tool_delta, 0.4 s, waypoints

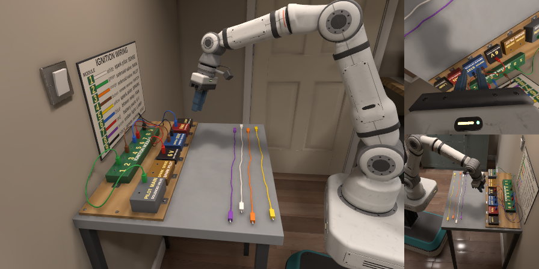R -30 338 875, -29 95 -12, -49 -26 -83, 22. Base. Camera 1350, -2 46 89, 100 4 0

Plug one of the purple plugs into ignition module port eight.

R586573511492534543500
